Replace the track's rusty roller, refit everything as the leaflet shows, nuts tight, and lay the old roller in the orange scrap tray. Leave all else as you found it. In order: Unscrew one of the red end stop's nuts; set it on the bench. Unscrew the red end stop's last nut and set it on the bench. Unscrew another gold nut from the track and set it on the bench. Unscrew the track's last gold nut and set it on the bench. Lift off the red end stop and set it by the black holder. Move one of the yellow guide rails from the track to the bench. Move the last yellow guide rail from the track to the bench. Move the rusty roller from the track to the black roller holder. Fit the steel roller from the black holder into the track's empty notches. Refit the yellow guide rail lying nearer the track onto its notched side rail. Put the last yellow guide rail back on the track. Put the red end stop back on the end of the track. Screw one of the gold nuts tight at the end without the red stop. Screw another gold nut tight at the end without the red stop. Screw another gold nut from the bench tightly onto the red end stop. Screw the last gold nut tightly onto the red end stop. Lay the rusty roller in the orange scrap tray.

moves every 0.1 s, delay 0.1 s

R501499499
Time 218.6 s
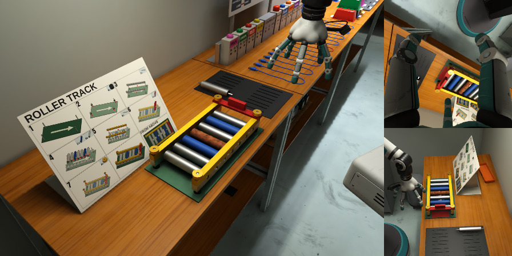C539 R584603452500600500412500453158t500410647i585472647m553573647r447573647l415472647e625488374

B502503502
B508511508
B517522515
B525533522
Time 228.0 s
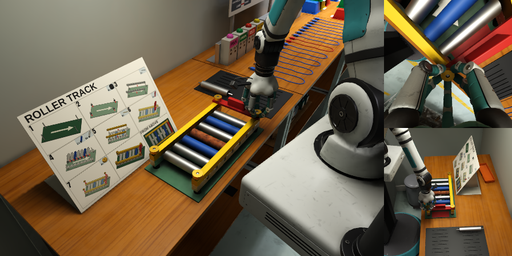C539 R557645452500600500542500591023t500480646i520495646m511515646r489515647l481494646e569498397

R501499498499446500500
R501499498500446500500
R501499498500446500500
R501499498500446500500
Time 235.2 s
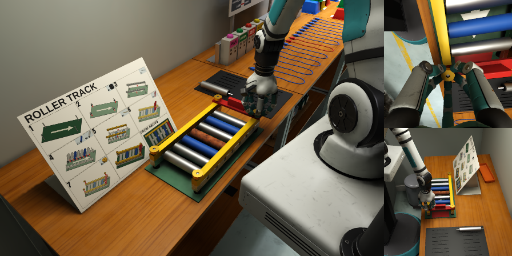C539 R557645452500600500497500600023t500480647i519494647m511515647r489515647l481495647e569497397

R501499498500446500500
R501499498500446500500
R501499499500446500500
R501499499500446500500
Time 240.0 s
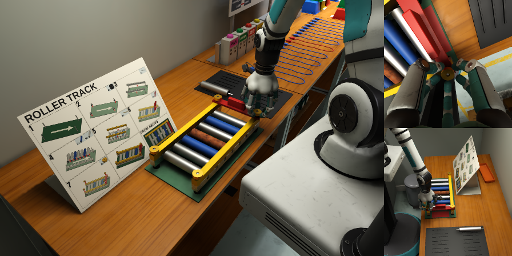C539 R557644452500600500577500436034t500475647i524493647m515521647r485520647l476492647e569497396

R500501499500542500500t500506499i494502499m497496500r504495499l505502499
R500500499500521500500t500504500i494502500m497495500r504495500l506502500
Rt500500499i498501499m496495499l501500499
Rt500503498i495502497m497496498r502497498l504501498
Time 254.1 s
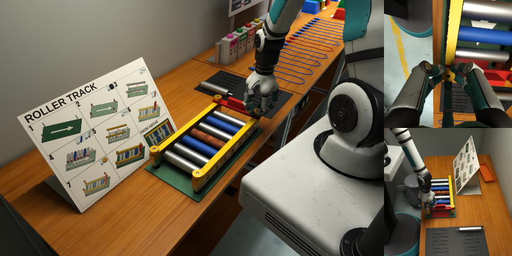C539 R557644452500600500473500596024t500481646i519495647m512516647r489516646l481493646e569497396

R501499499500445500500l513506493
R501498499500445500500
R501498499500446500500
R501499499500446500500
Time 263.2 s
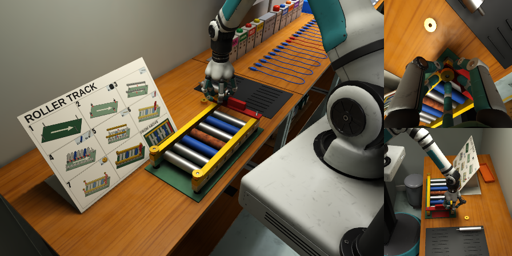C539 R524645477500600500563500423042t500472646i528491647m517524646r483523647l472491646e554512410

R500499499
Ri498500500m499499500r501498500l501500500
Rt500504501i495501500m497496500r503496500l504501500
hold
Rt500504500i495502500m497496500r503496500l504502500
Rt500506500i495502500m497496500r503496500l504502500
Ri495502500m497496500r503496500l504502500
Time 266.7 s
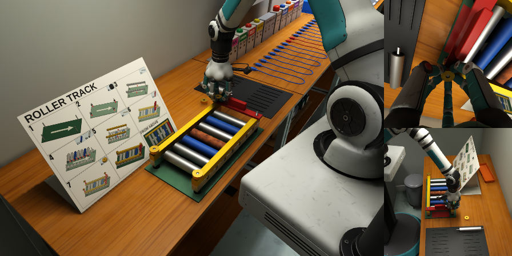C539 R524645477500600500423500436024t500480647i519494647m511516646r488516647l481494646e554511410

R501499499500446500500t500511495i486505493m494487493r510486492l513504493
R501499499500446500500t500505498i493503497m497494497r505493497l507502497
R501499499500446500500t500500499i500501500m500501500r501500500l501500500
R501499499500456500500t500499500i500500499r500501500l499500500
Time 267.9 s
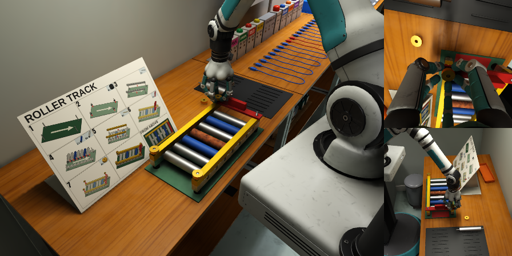C539 R524645477500600500511500401035t500473646i525492647m512519645r484521647l475492646e553511410

R502500498500546500500m507507502
R501498499500553500500t500501500m502502501
R501497500500554500500m498498500
R501497500500554500500m497497500
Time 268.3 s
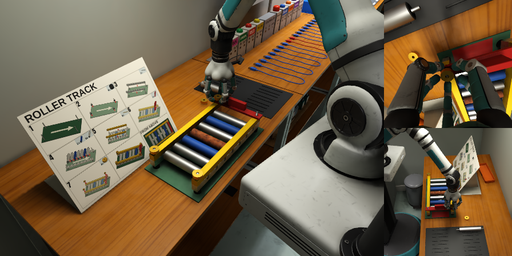C539 R524645477500600500448500415040t500474646i525492647m519524647r484521647l475492646e554511410

R501497500500554500500m497497500
R500498498500555500500i502503500
R501499496500555499500i505503501
R501499498500554500500i505501501
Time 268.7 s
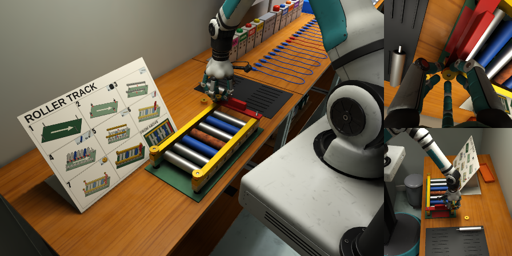C539 R524644477500600500402500478036t500474646i523491646m516521647r484521647l475492646e554511409

R500499500500554500500i502501500
R501499500500554500500
R501499500500554500500i499499500
R501499499500554500500
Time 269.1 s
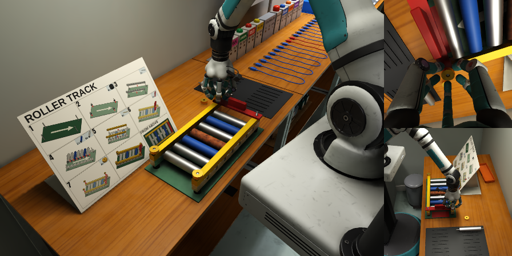C539 R524644477500600500416500555036t500474646i525493646m515521647r484521647l475492646e554511409

R501499499500554500500
R501499499500554500500
R501499500500554500500
R500499500500554500500
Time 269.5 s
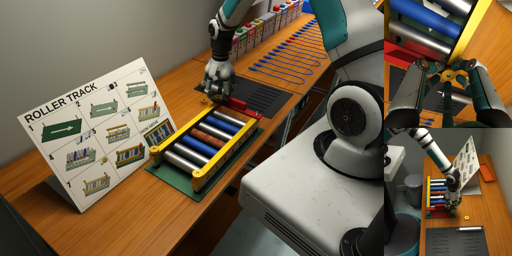C539 R525644477500600500481500598036t500474646i525492646m515521647r484521647l475492646e554511409

R500500500500554500500
R501500499500554500500
R502500497500554500500l498496501
R502499498500554500500l497497501
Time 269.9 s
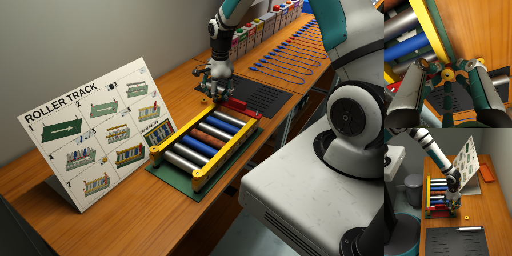C539 R524644477500600499557500582036t500474646i525492646m515521647r484521647l477493646e554511410

R501499499501554500500
R500500499500554500500
R500500499500554500500
R501500500500554500500l500501500
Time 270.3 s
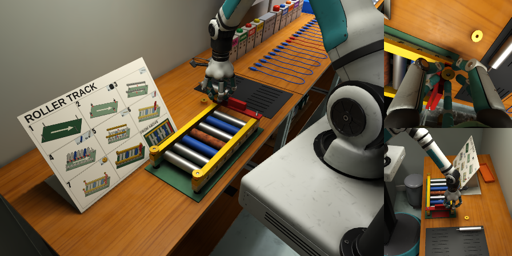C539 R524644477500600500599500516036t500474646i525492646m515521647r487522647l475491647e554511410

R501501497500554500500i499501500m499499500r497498500l501501500
R501502497500555500500t500504500i496502500m497496500l504502500
R501502499500554500500l505501500
R501501500500538500500t500504500i495502500m497496500l505501500
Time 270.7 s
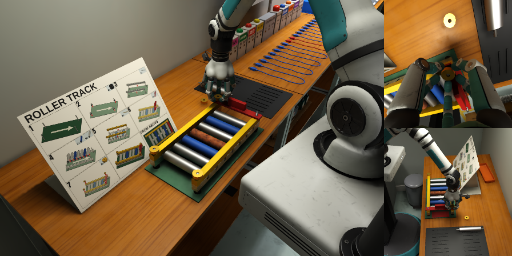C539 R524645477500600499580500440032t500476646i523493647m514519647r486519646l476493647e554511410

R501500500500516500500t500504500i495502500m497496500l505501500
Rt500504500i499500500m497496500l505502500
R501499499t500501500i498500499m499499499l501501499
Rt500504498i493502496m496494496r503495498l507502496
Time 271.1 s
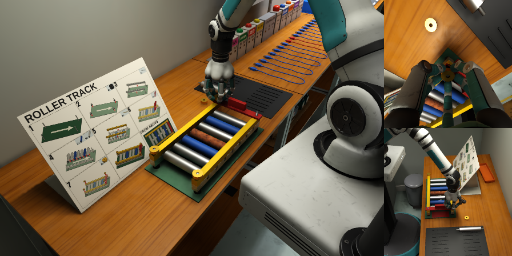C539 R524645477500600500563500423028t500479647i521493647m512516648r486519646l480494648e554511410

R501500499500484500500t500507495i487504493m493490493r506491495l512503493
R501499499501463500500t500507496i488504494m493491494
R501498499501450500500m494491495r504495497
R501498499500446500500t500507497r505495497l511504494
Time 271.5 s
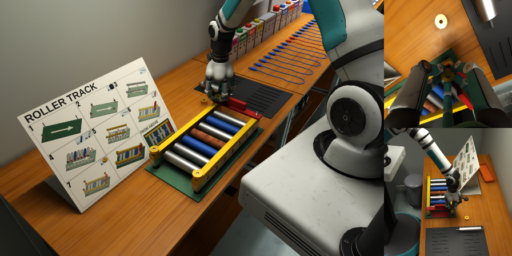C539 R524645477500600500591500458024t500480646i520494646m511515646r487516645l481493646e554511410

R501498499500446500500t500509496i486504493m493489493r506493496l513505493
R501498499500446500500t500510495i485504492m492487492r508493495l515505492
R501499499500445500500i484503492r510496495
R501499499500445501500
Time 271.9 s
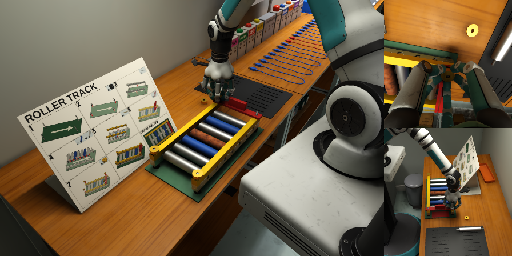C539 R524645477501600500593499536023t500480646i520494646m511515646r487515645l481494646e553511410

R501498499500446501500
R501498499500446500500
R501498499500446500500
R501498499499446500500l514502493
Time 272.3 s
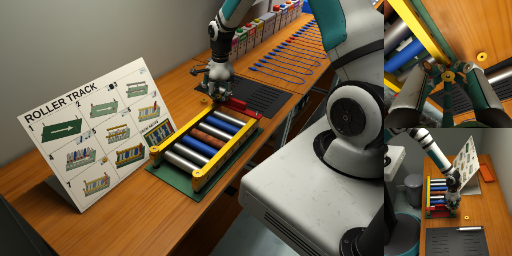C539 R524645477500600500539500592023t500480646i520494646m512515646r488515645l481495646e554511410

R501498499499446500500
R501498499500446500500
R501498499500446501500
R501498499500445500500
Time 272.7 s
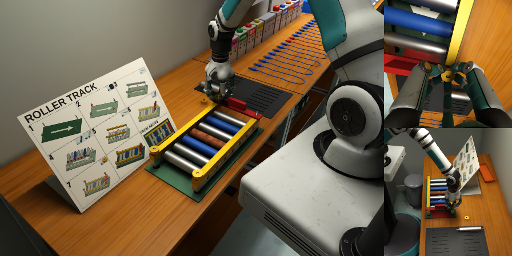C539 R524645477500600500461500592023t500480646i520494646m512515646r488516645l481494646e554511410

R501498499500445500500
R501498499500446500500
R501498499500446500500
R501498499500446500500r509495495l515501492
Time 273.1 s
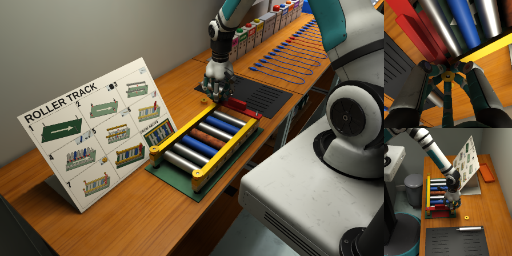C539 R524645477500600500407500536023t500480646i519494646m512515646r488516645l481494646e554511410

R501498499500446500500
R501498499500446500500
R501498499500446500500
R501498499500446500500
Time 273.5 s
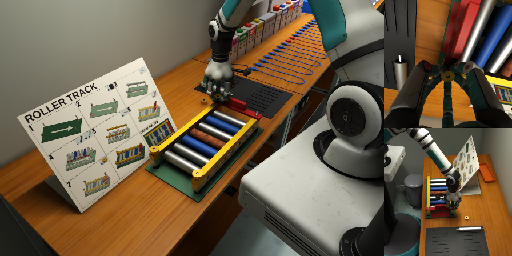C539 R524645477500600500409500458023t500480646i519494646m511515646r488516645l481494646e554511410

R501498499500446500500
R501498499500446500500
R501498499500446500500t500505497i490502495m495492495r506497497l509501495
R501498499501446500500t500501499i498501499m499499499r501499499l502500499
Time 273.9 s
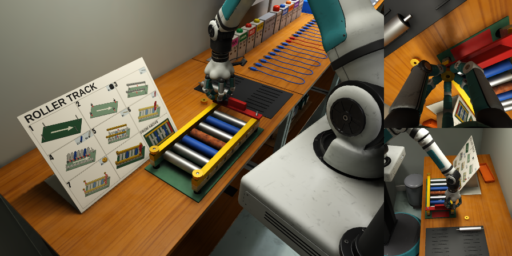C539 R524645477500600499466500406023t500480646i519494646m511515646r488516645l481494646e554511410

R501498499501451501500t500499500i501500500m500501500r500501500l499500500
R501498499500470500500m501501500r500501500
R501499499500489500500t500499500i501500500r500501500
Rm501501500r500501500l499500500
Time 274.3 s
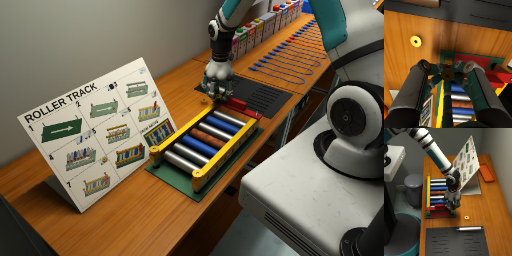C539 R524645477500600500513500401027t500478646i521494647m512517646r486517645l479493647e554511410

Rt500497500i503499500m503503500r499503500l497499500
hold
R501499500500505500500i502499500r499502500
R501499499500524500500t500500499m504504501r500499500
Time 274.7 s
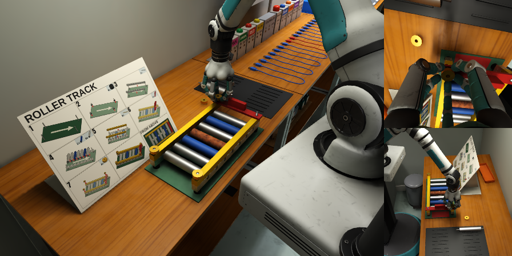C539 R524645477500600500506500400031t500475646i524493647m513518646r485519645l477492647e554511410

R502499499500544500500r501499500
R501498499500553500500
R501497500500554500500t500499501r500501501l499500500
R500497500500554500500m500501500r499502501
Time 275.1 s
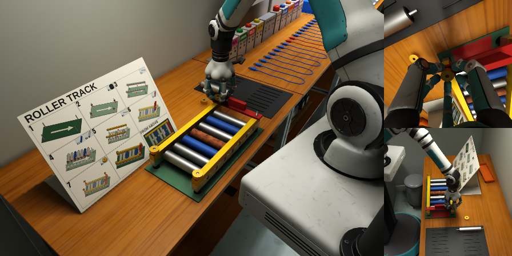C539 R524644477500600500443500418033t500476645i524493647m516521647r486518645l476492647e554511410

R501497500500554500500i501499500r499502501
R501498498500554500500i502501500
R501500497500554500500
R501500498500554500500i504501501
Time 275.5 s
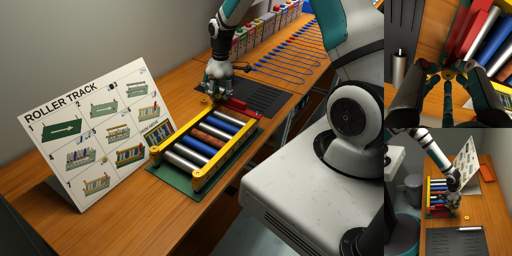C539 R524644477500600500401500484035t500475646i524492646m516521647r485520646l476492647e554511409

R501499500500554500500i501500500
R501499500500554500500t500499500
R501499500500554500500
R501499499500554500500
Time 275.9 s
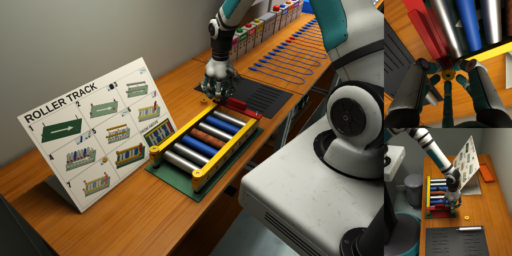C539 R525644477500600500426500567036t500474646i525492646m516521647r485520646l476492647e554511409

R500499499500554500500
R500499499500554500500
R501499500500554500500
R501499500500554500500
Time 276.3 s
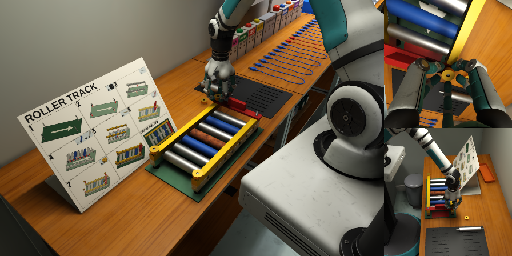C539 R524644477500600500487500599036t500474646i525492646m516521647r485520646l476492647e554511409

R501499500500554500500
R501499499500554500500
R501500498500554500500l498497501
R501500498500554500500
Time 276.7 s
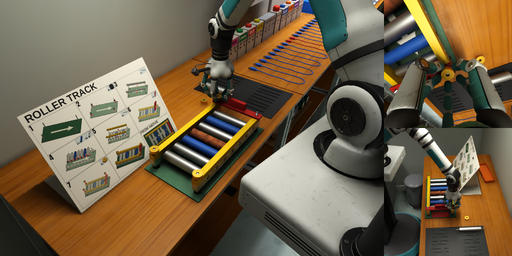C539 R524644477500600500562500578036t500474646i525492646m516521647r485520646l477493646e554511409

R501499499500554500500
R501499499500554500500
R501499500501554500500
R501500499501554500500
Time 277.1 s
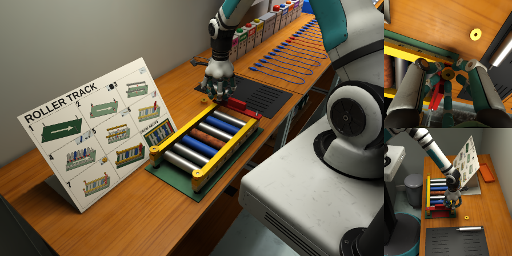C539 R524644477500600500599500510035t500474646i525492646m516521647r488520646l475492647e554511409

R501501498500554500500r497500501l501500500
R501502498500554500500t500504500i496501500m498497500r499499502l505502500
R501502499500554500500t500505500m497496500r501498501
R501501499500542500500i495501500m497496500r503496500l505502500
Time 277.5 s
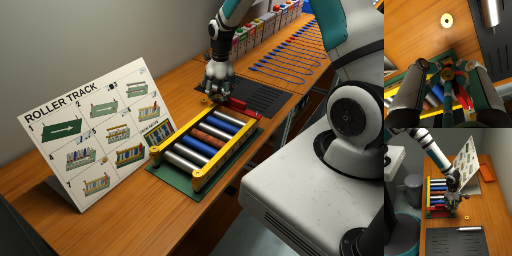C539 R524645477500600500577500436032t500477647i522493647m514520647r486519647l478493647e554511410

R501500500500521500500t500505500i495501500m497496500r503495500l506502500
R501499500500506500500t500499500i495502500m497496500r503496500l501500500
Rt500499500i500500499m497496500r502498500
Rt500504498i496502498m498497498r502497498l506501497
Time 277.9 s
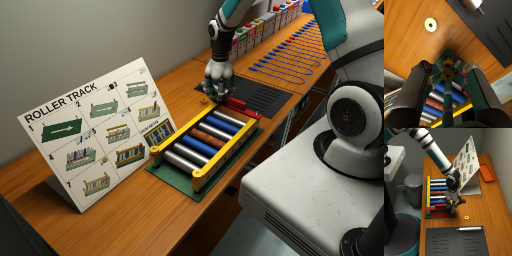C539 R524645477500600500563500422026t500477647i520493648m512516648r488516648l479494648e554511410

R500500499500488500500t500508497i491503495m495493495r506492495l512503495
R500500500500467500500t500510496i488504494m493491493r507490493l515504493
R501499500500451500500i488503494r508491494
R501499499500446501500t500509496i486503493m493489493r509489493l514504493
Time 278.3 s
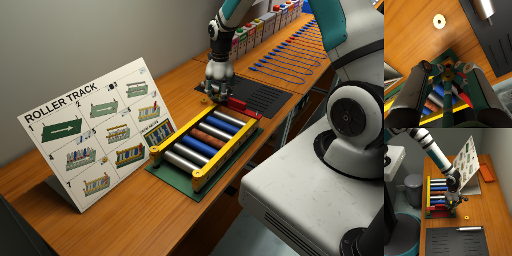C539 R524645477500600500589499455023t500480646i520495646m511516646r489515647l481495647e554511410

R501499499500446501500t500510495i485503492m492488492r510489492l516504491
R501499499500446500500t500511495i484503492m491488492r510488492l517505491
R500499499500446500500
R500498499500446500500
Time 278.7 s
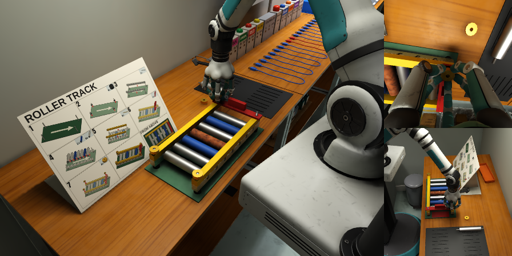C539 R524645477500600500595500532023t500480646i519495646m512515646r489515646l481495647e554511410

R501498499500446500500
R501499499500446500500
R501499499500446501500
R501499498500446501500
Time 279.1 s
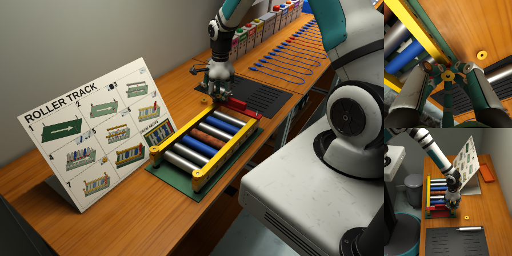C539 R524645477500600500543500590023t500480646i519495646m512515646r489515646l481496647e554511410

R501499498500446500500
R501499498500446500500
R501499498500446500500
R501499498500446500500
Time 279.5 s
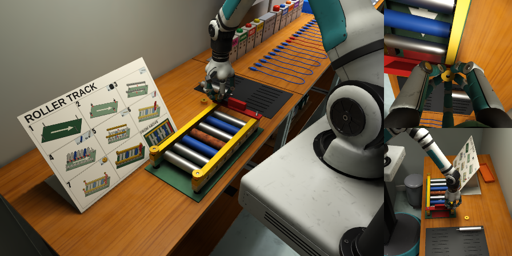C539 R524645477500600500465500594023t500480646i519495646m512516646r489515647l481496647e554511410

R501499498500445500500
R501499498500445500500
R501499498500446500500
R501499498500446500500i484503491m490488492r511489491l517503491
